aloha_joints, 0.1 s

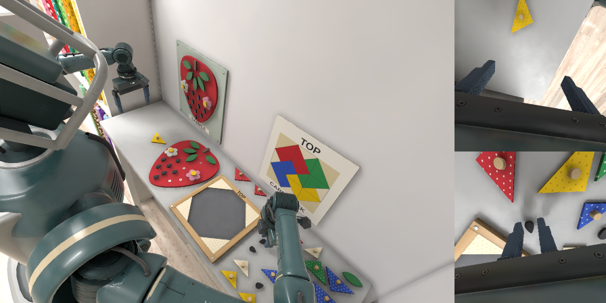R joints 75 61 -88 102 -100 79 -106, 446 -310 28, 1 1 -100, -54 -84 -1, 24. L joints 64 82 -54 114 91 -101 -55, 371 404 172, 0 1 -100, -100 -9 0, 110. Torso joints 381. Base. Camera 79 -434 742, 52 49 -70, 75 -66 9
[1.123, 1.438, -0.940, 1.985, 1.588, -1.767, -0.951, 1.00, 1.303, 1.073, -1.544, 1.781, -1.740, 1.381, -1.847, 0.22, 0.381, 0.000, 0.000, 0.000]

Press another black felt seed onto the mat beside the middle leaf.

[1.123, 1.438, -0.940, 1.985, 1.588, -1.767, -0.951, 1.00, 1.292, 1.063, -1.549, 1.779, -1.750, 1.370, -1.846, 0.21, 0.381, 0.000, 0.000, 0.000]
